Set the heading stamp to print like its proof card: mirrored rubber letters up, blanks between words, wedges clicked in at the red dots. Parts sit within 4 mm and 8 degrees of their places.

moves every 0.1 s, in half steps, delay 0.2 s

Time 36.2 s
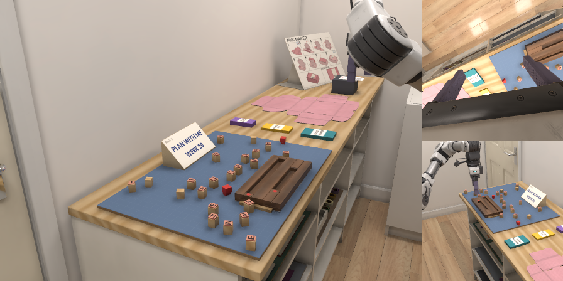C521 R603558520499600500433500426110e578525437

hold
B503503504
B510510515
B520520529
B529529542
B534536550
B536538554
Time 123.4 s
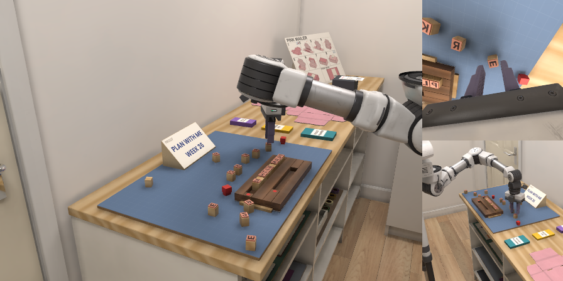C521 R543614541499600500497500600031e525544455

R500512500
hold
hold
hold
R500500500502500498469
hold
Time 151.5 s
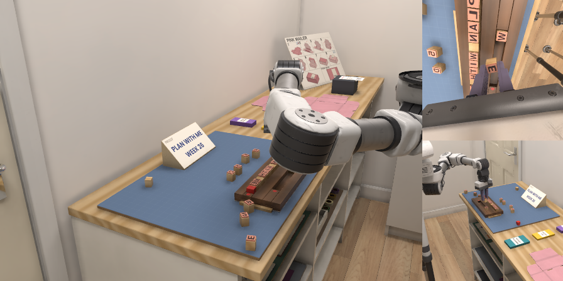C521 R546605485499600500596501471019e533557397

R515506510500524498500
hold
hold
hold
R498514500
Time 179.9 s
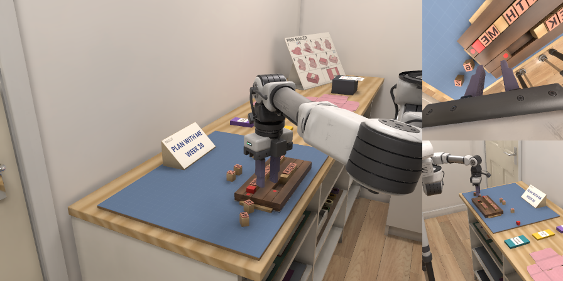C521 R527608452500600501573500569031e560553368

R455502435498400500500
R460508442498408500500
R467516451500422502500
R477518464500444502500
R485514478500466502500
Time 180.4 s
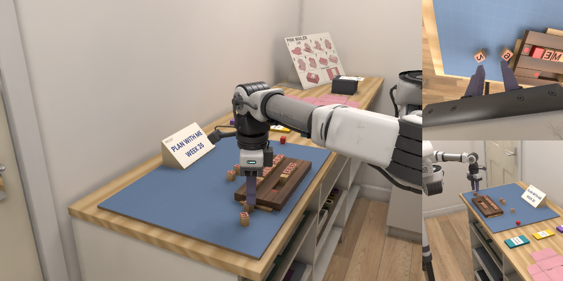C521 R517610437500600500498500600031e569549364

R493506489500484500500
hold
R500500500
hold
R500502502
R500516502
R500530500498502500500
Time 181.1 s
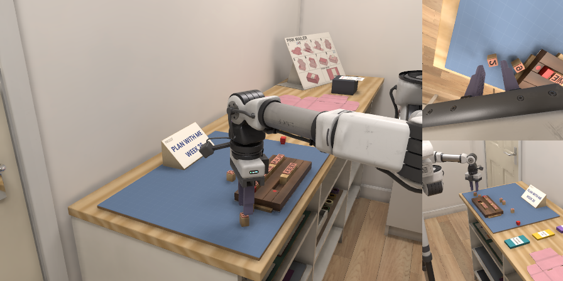C521 R515611434499600500481500598031e571549363

R500532500
R500522500
R500512500
hold
hold
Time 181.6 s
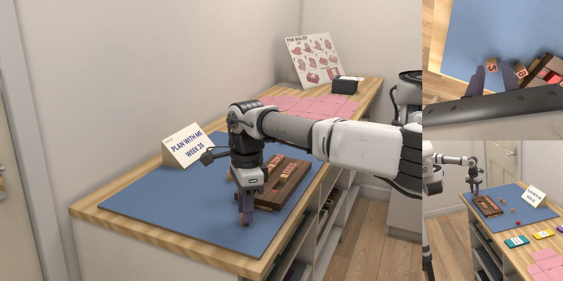C521 R515617434499600499482501598031e569552363

hold
R500500500500500500469
hold
hold
hold
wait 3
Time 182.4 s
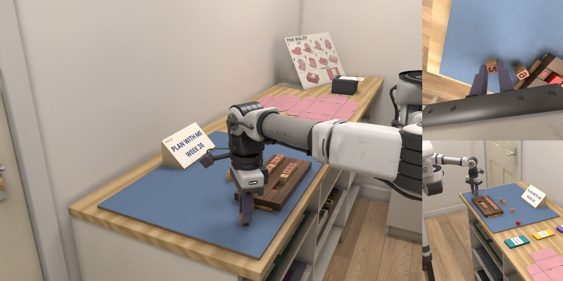C521 R515618434499600499482501598019e569552363

hold
R500486500
R500460500
R504446503500506500500
R507450509500518500500
R515464522500540500500
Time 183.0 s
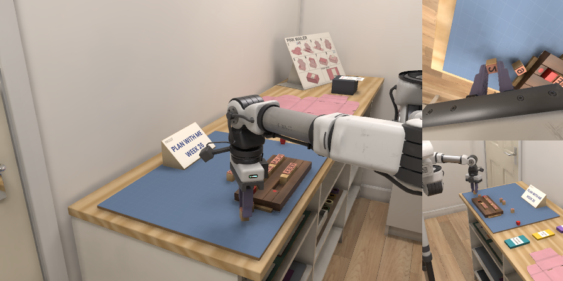C521 R515611434499600499484501599019e570549363

R527474540500566500500e483508508
R535484551500584498500
R538492556500594498500
R540498558500600500500
R542500561502602500500
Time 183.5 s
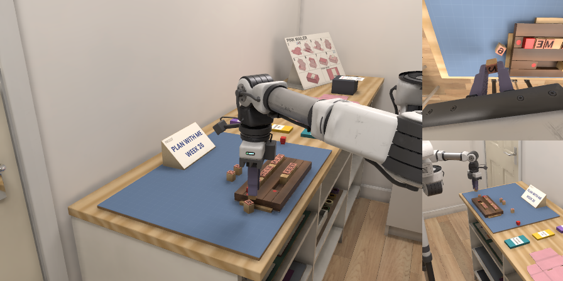C521 R522605444499600499542501591019e565550366

R542500559502600500500
R540500558500600498500
R540500558500600500500
R542500561500602500500
R541504554500596500500
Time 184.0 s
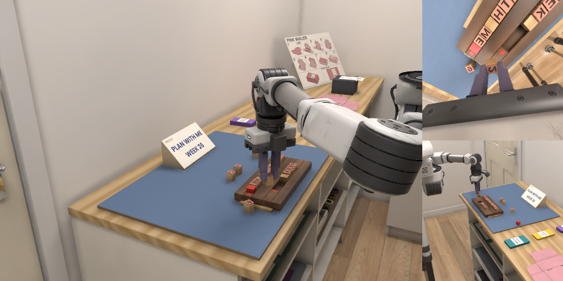C521 R533605460499600500598501522019e554554373

R535510549500586500500
R527512538500566500500
R518510527500544498500
R510506516500524498500
R503502507500510500500
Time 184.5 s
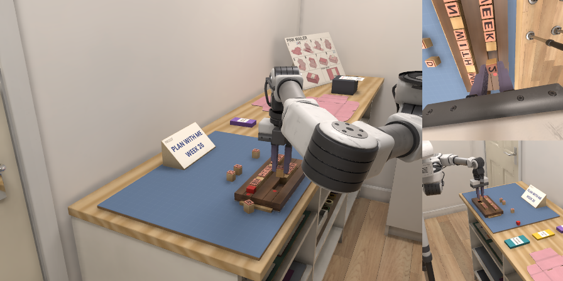C521 R541607471499600500590501456019e544558382

hold
hold
R500514498
R498526500
R500528500
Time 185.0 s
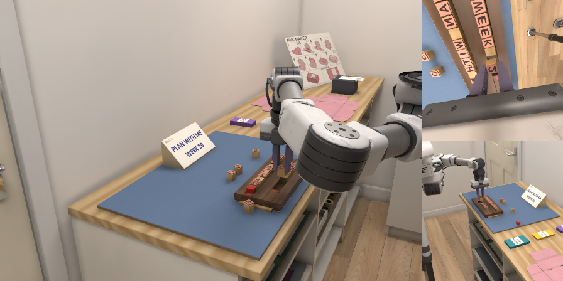C521 R541608472499600500588501452019e543559383

R500522500
R500516502
R502514502
R500514502e498514498
R500512502
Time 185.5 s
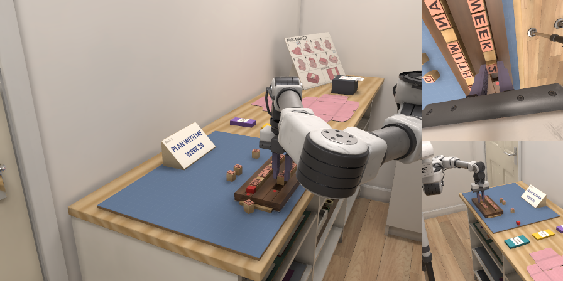C521 R541613472499600500588501452019e543561383

hold
hold
hold
R498500500502500500512
hold
hold
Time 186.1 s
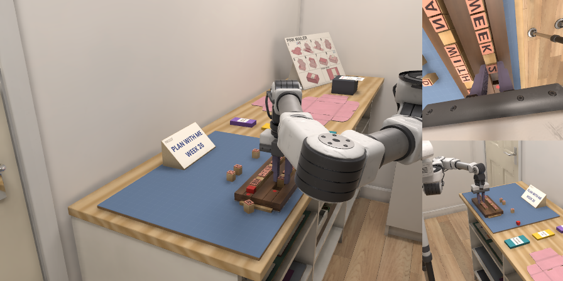C521 R541615472499600500588500452019e542563383

hold
hold
hold
R502490500
R502472500
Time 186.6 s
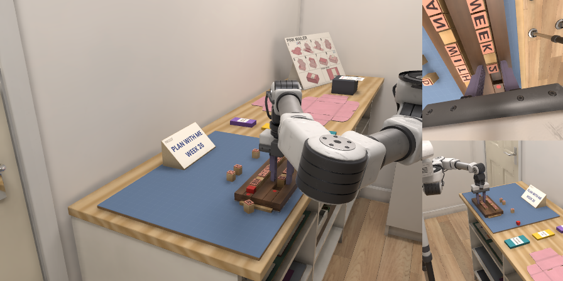C521 R541615472499600501588501452031e543563382

R495462495500502500500
R486468486498508500500
R470482469498516500500
R452494451500528500500
R437500434500536500500
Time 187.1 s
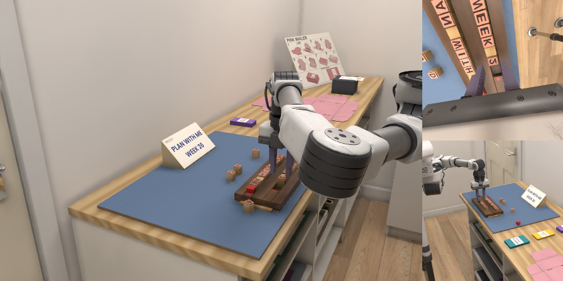C521 R539608470499600500586501448031e545560380

R430500427500540500500e549506456
R432504428500540500500e548488462
R439512435500536502500e541492469
R451518449498528502500e525508479
R467518465498520500500
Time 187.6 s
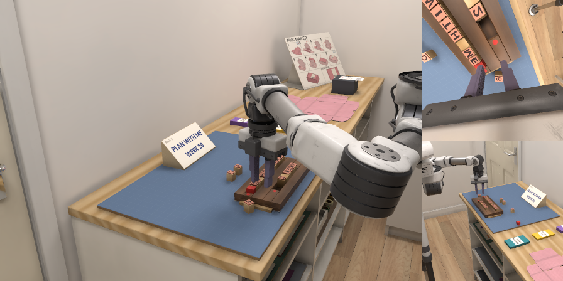C521 R523608453500600500565500424031e557562369

R482512481
R493506493500504502500
hold
hold
hold
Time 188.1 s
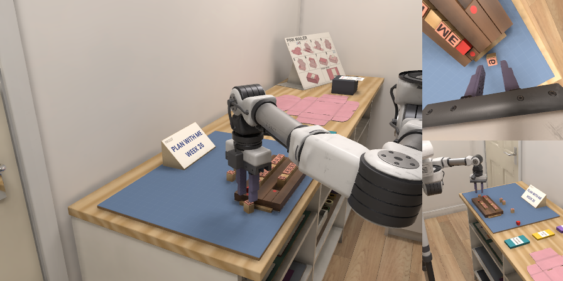C521 R517611446499600500555500416031e559564368

R502516502
R502530502
R502532502500498498500
R500522500
R500512500
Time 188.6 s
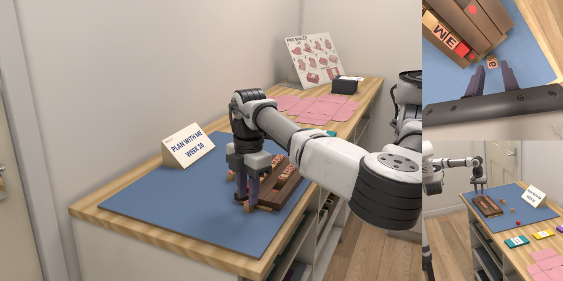C521 R517615447499600500555500416031e559566368

hold
hold
hold
R500500500500500500469
hold
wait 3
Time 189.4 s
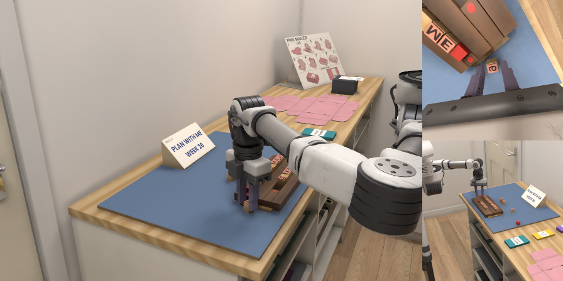C521 R517618447500600500556500417024e558567368

hold
R500484500
R498460500
R505446505500496500500
R518450515500490500500
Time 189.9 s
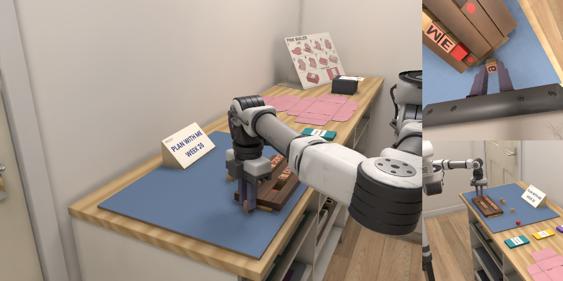C521 R517615447500600500556500417019e558565368

R539462536500478500500
R562474559500462500500
R576486574500452500500
R578498574500450498500
R564508560502460498500
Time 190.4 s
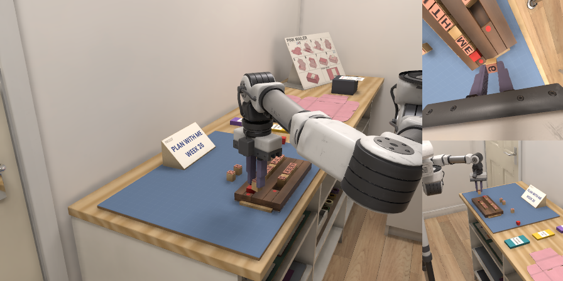C521 R527605456499600500571500430019e554557373

R543512540502472498500
R523510521502484498500
hold
hold
R500500500
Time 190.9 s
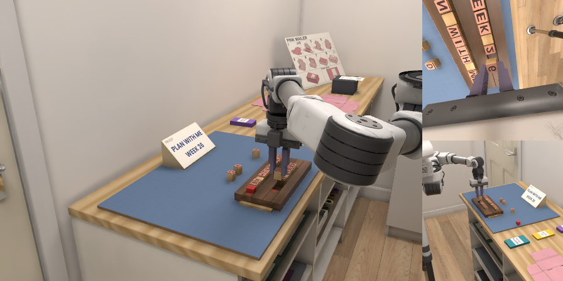C521 R539607467500600500588500452019e548554378

hold
R500508500
R500520500
R500526502
R500524502
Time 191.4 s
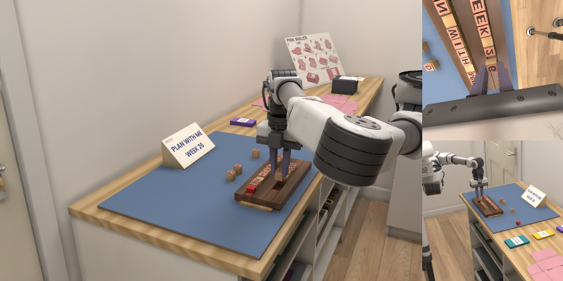C521 R539609467500600501587500452019e548555378

R500520502
R502516502
R502512502
R500512502
R500508502
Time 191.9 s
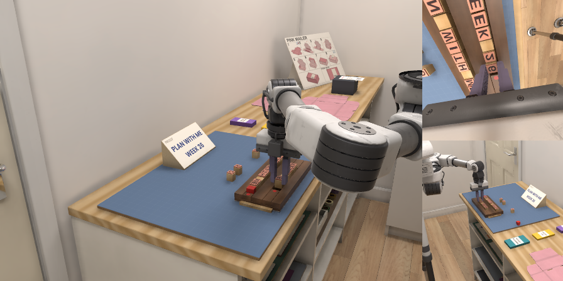C521 R539614468500600501587500452019e547557378

hold
hold
hold
R500500500500500502512
hold
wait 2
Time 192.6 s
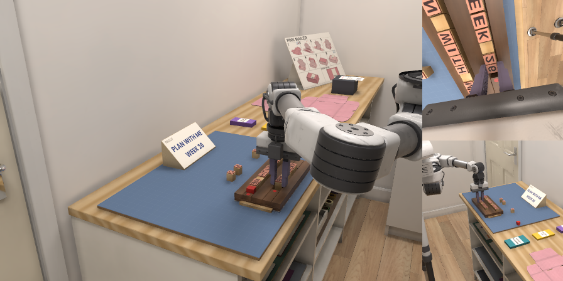C521 R539615468500600500588500452019e547557379

hold
hold
R500490500
R500470500
R501460508500504500500
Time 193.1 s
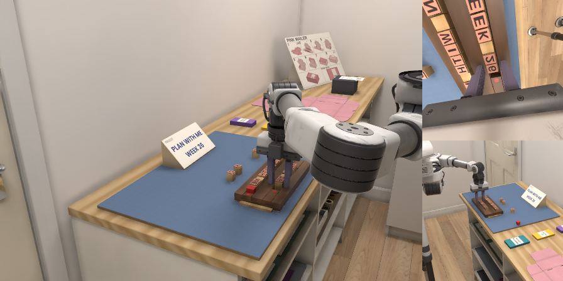C521 R539614468500600500587501452031e547557379

R503468521500510500500
R508482546498520500500
R513494577498534500500
R520500602500546500500
R522502612500550500500
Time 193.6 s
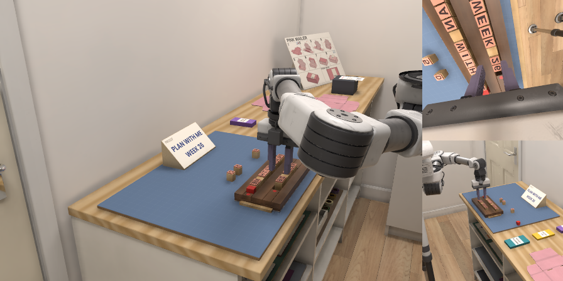C521 R541607477500600500580500439031e540552388

R524500617500552500500
R524500617502554500500
R524500617502554500500
R524500617500552500500
R524500619500552500500
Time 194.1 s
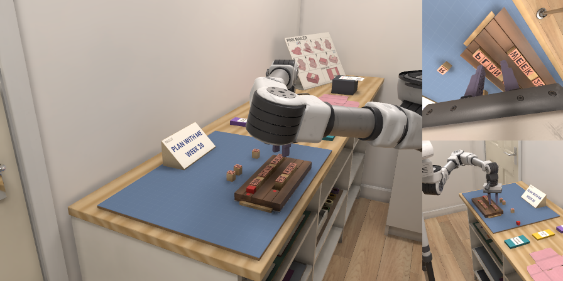C521 R546607508500600500543500410031e524552421

R524502619502554500500
R522502618502554500500
R522500618502554500500
R520504612502550500500
R520512600500544500500
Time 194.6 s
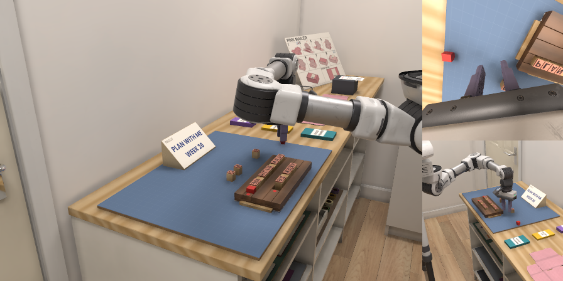C521 R552607539500600500496500400031e523553455

R515516577500534500500
R509516552502524500500
R502514527502514500500
hold
R500502502
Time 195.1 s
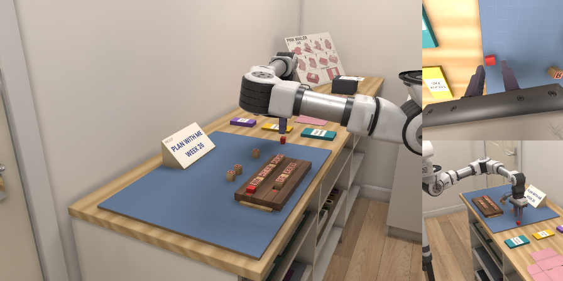C521 R556611557500600500468500405031e527556472

hold
hold
R500516500
R500532500
R500534500
R500522500
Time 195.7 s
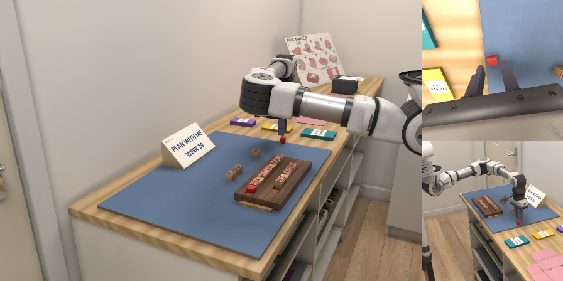C521 R556614557500600500468500405031e527558473

R500510498
hold
R500502500
hold
hold
